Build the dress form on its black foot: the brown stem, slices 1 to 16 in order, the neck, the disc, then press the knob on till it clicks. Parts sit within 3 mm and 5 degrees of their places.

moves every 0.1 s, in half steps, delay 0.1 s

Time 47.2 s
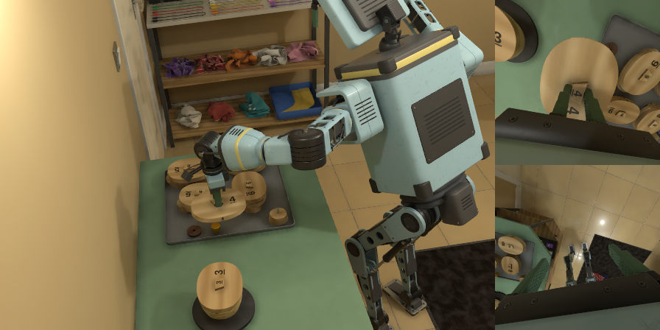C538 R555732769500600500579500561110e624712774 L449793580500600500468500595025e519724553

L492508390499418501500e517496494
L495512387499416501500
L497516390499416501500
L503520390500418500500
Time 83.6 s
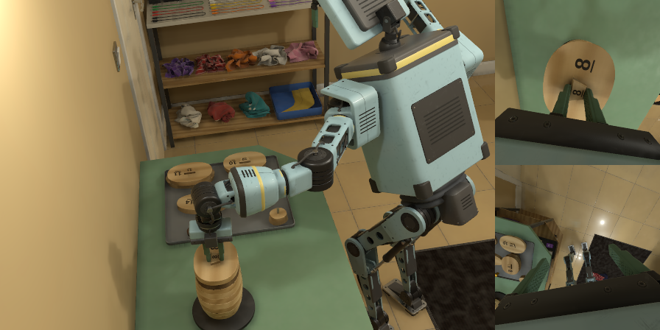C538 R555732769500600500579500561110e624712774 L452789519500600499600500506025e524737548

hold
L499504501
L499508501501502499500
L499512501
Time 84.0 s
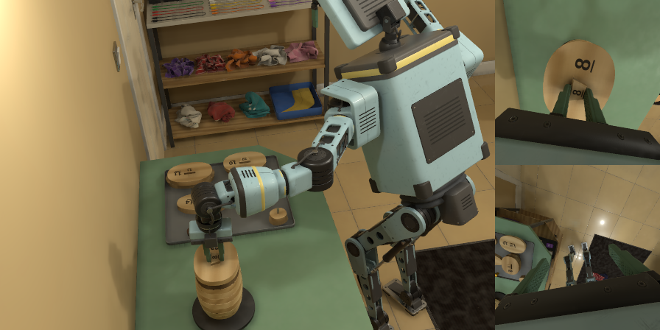C538 R555732769500600500579500561110e624712774 L452790519500600499600500506025e524737548

L500514500
L500516500
L500514500
L500508500
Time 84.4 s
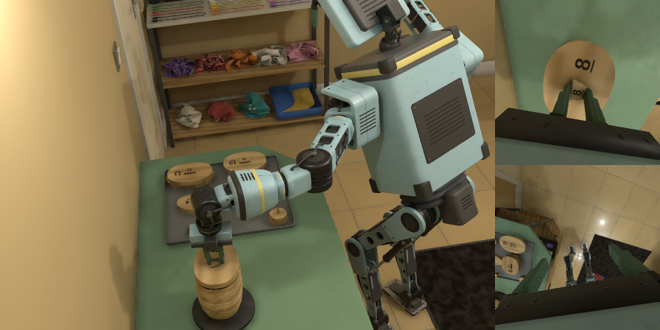C538 R555732769500600500579500561110e624712774 L452793519501600500600499505025e523739548

hold
hold
L500504500500500500517
hold
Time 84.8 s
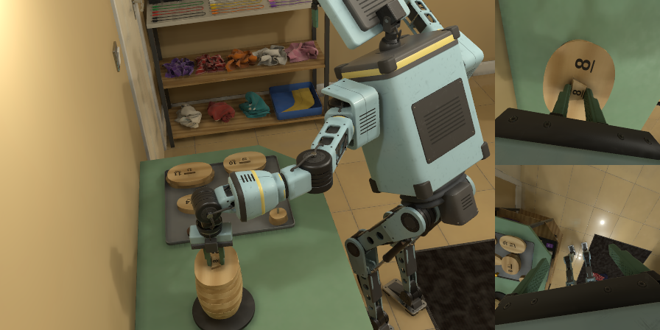C538 R555732769500600500579500561110e624712774 L452793519501600500600499505025e523739548

hold
hold
L499486507
L496462521
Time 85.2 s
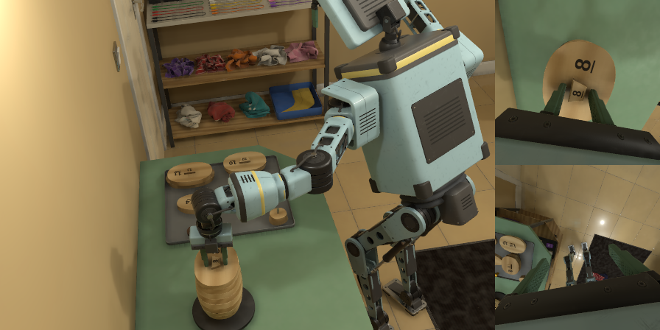C538 R555732769500600500579500561110e624712774 L452794520501600500600499505042e523739548

L491456551
L488470585500498500500
L487486606
L488496613500498500500e504502499
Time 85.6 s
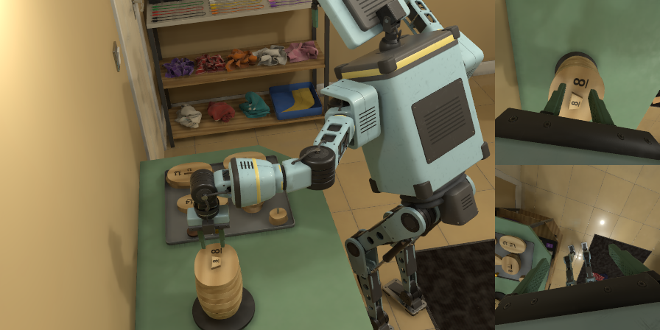C538 R555732769500600500579500561110e624712774 L450787533500600499600500506042e525736548

L491502613500496500500
L494506616
L498510615501496501500
L504512615
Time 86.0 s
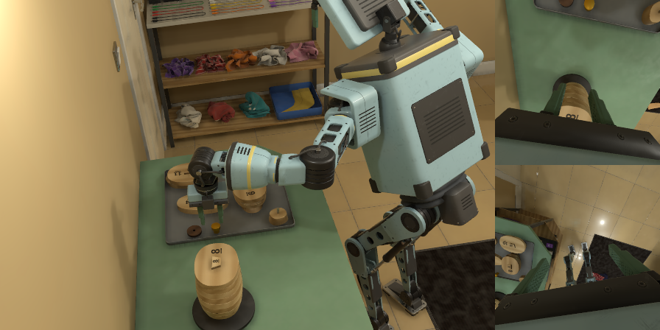C538 R555732769500600500579500561110e624712774 L448787557500600499600500508042e525735548

L508516613501498499500
L511522613501496499500e473508510
L514528610e472510511
L517532608500496500500e470510513
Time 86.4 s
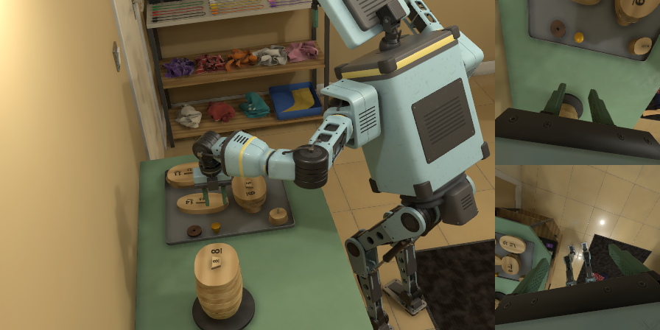C538 R555732769500600500579500561110e624711774 L449791582500600499599501511042e521736550

L521536606
L524540603503498500500
L525546599503496500500
L529548598500496500500
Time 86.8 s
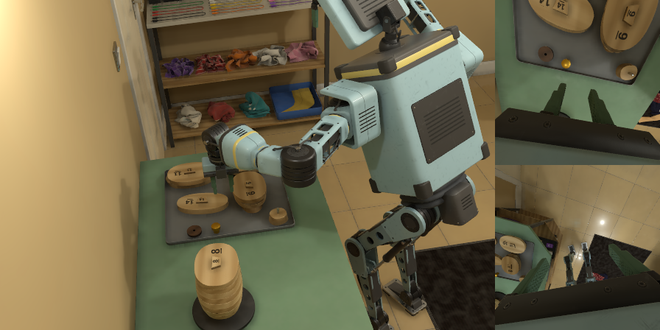C538 R555732769500600500579500561110e624712774 L454800604499600499599501513042e513737553

L532550598e449514534
L535552595500498500500e449518534
L538554595501496499500e446518539
L538552592e445516547
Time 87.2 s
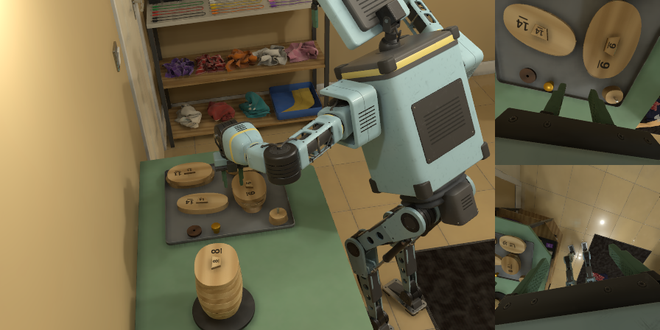C538 R555731769500600500579500561110e624712774 L460810625499600499599501515042e502740560

L542558588500498500500
L541558584
L535560567
L520558537
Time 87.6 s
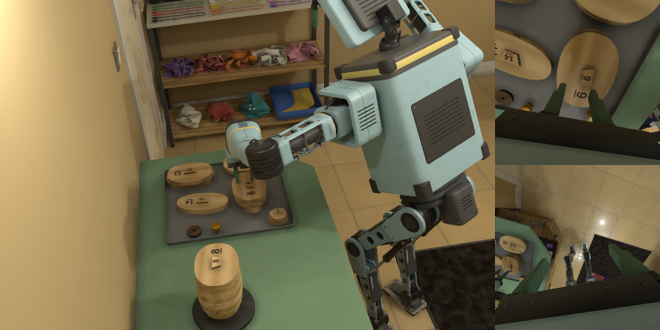C538 R555732769500600500579500561110e624712774 L469823644499600499599501517042e490744572

L508542514
hold
L500504500
hold
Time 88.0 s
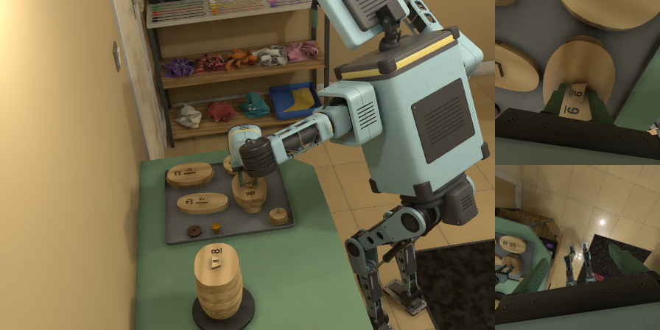C538 R555732769500600500579500561110e624712774 L471830647499600499599501517042e485747578

hold
L500498500500500500460
L500498500500500500460
L500500500500500500463
hold
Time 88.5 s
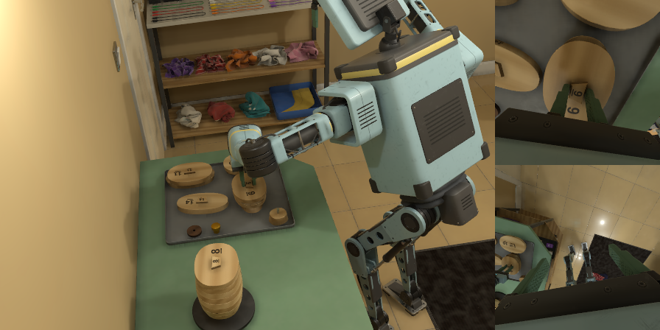C538 R555732769500600500579500561110e624712774 L471830647499600499599501517026e485747578

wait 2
L500500500
L500498500
L499484499
L497462497
L487446479500494500500
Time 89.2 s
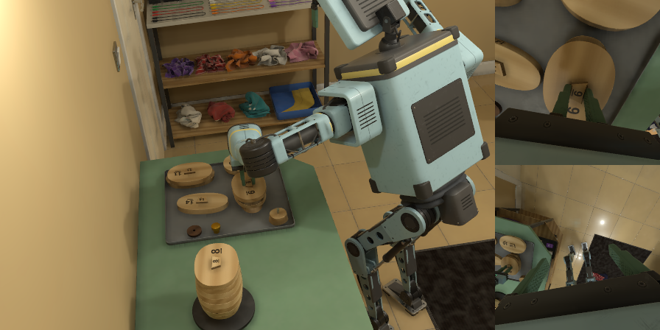C538 R555732769500600500579500561110e624712774 L471828647499600499599501517025e486747577

L473436450500482500500
L462436425500464500500
L458442412500444500500e558484439
L458450407500428500500
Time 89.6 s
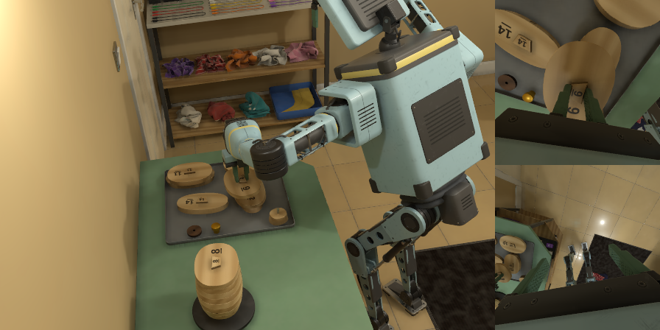C538 R555732769500600500579500561110e624712774 L465815635499600499594501535025e493742568

L461454404500420500500
L463456401500418500500
L465456400500416500500e552490465
L468456400500416500500e545496472
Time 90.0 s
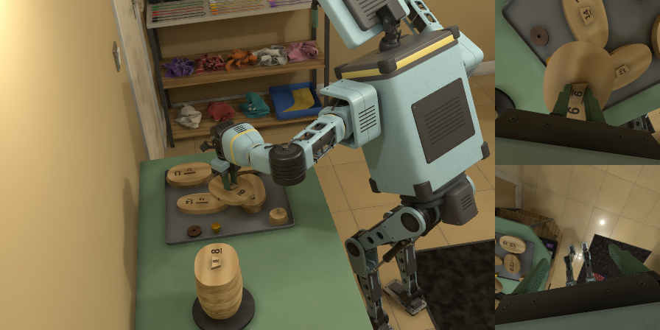C538 R555732769500600500579500561110e624712774 L457805614499600499558501582025e506739558

L469454398500416500500e542496475
L473454397500416500500
L479456397499416499500
L482456397497416500500
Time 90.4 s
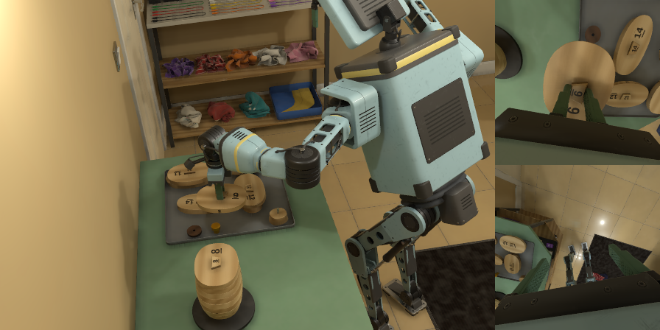C538 R555732769500600500579500561110e624711774 L451795592500600500498500600025e515738552

L485458397499418501500e528490489
L488460394499418501500e527494490
L490462391500416500500e525492492
L495466393500418500500e517486494
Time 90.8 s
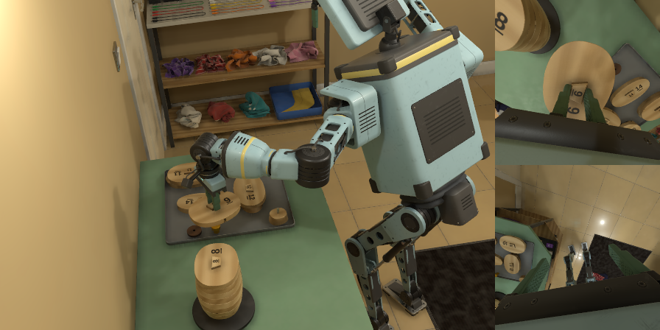C538 R555732769500600500579500561110e624712774 L448786569500600499440501580025e522735549

L499470391500416500500e516486496
L502476388499416501500e511490497
L505484388499420501500
L509494387497432500500
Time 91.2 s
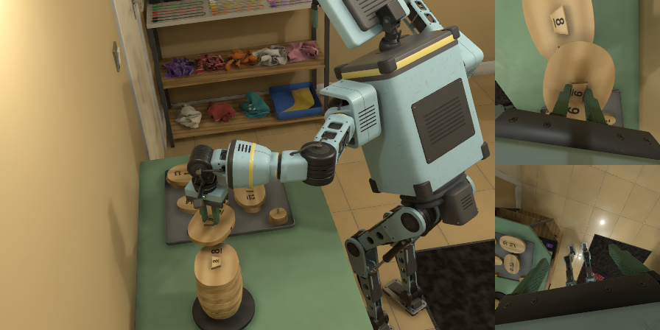C538 R555732769500600500579500561110e624712774 L448780546500600500404500529025e525733549

L513502388499448499500
L513514402499466501500
L511526426499484501500
L506526455
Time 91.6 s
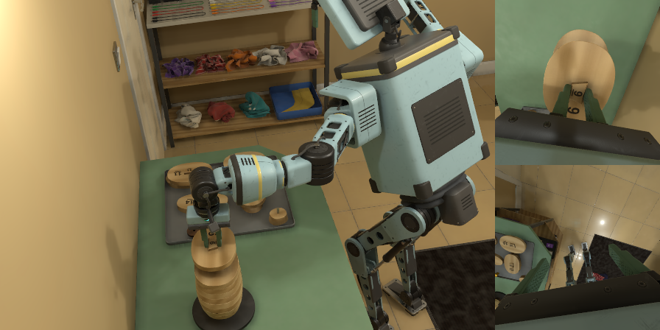C538 R555732769500600500579500561110e624712774 L452782523500600500400500494025e524732549

L501514482
hold
hold
hold
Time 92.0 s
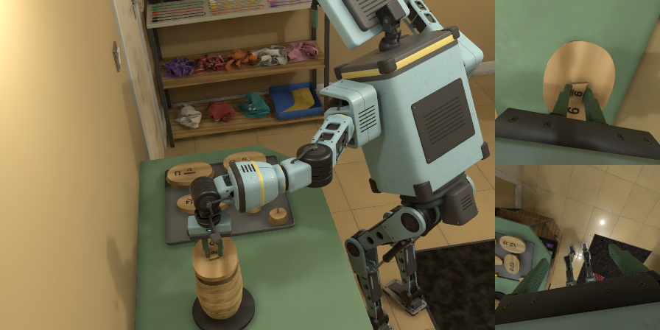C538 R555732769500600500579500561110e624712774 L452785519500600499400500494025e523734549

L500504500
L501508501
L500512503
L500514500
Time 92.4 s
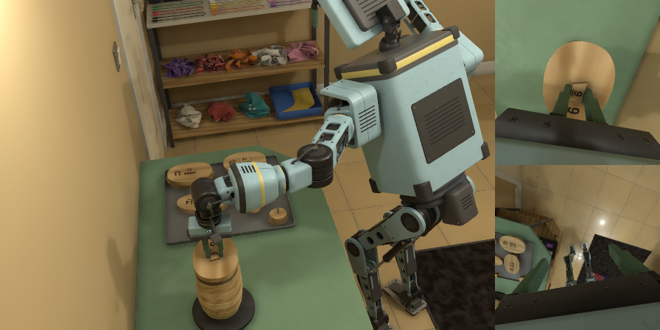C538 R555732769500600500579500561110e624712774 L452786520500600499400500494025e524734549

L500514500
L500514500
hold
L500502500
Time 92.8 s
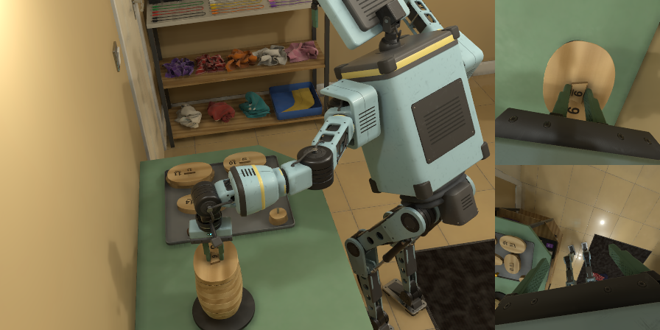C538 R555732769500600500579500561110e624712774 L452789520500600499400500494025e524736548

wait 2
L500502500500500500517
hold
L500500500
hold
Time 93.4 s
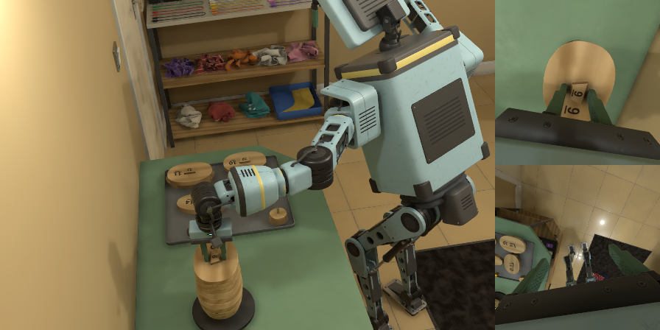C538 R555732769500600500579500561110e624712774 L452789520500600499400500494042e524736549

L500488508
L500468523
L500466551500504500500
L498486586500508500500
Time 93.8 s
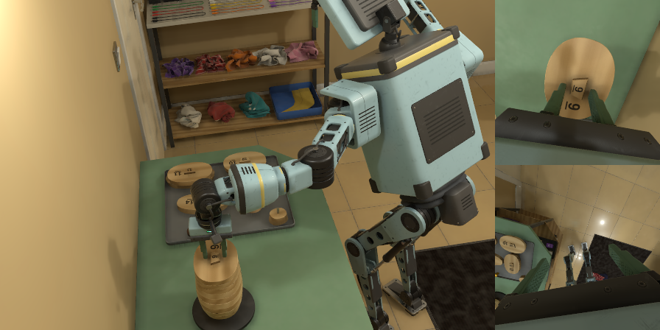C538 R555732769500600500579500561110e624712774 L452786522500600499400500494042e525734548

L498510606500516500500
L500522613500524500500
L501526612500528500500
L503530613501530499500e494512500
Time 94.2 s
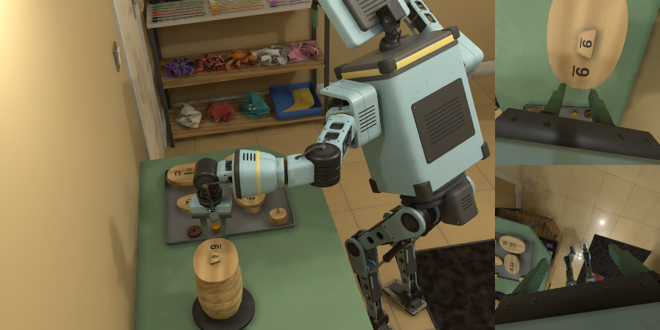C538 R555732769500600500579500561110e624712774 L452786542500600498400500506042e529733547

L504530612501532499500e490514501
L503530613501534499500e482512504
L503530610500534500500e475508508
L504532612500534500500e469508511
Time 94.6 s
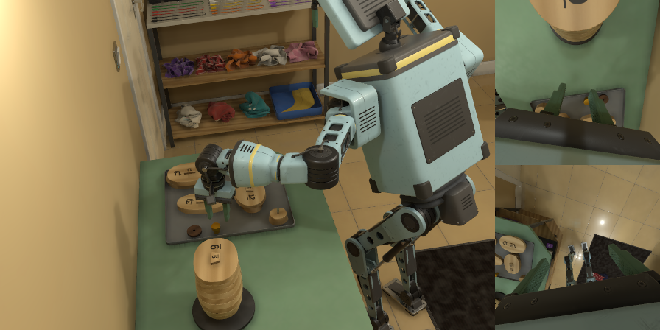C538 R555732769500600500579500561110e624711774 L452792566500600498404501529042e527735548

L508530610501534499500e463510514
L508528610503534500500e458510517
L508530610503532500500e453508521
L508530610500532500500e442512530
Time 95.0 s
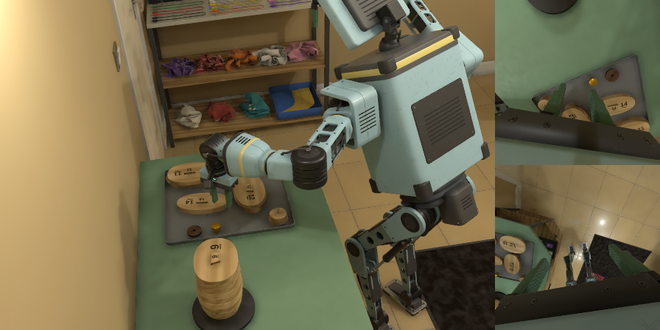C538 R555732769500600500579500561110e624712774 L453799590500600498414501552042e519737551

L511530610500534500500
L511528610500534500500
L514532610500534500500
L512530609500532500500
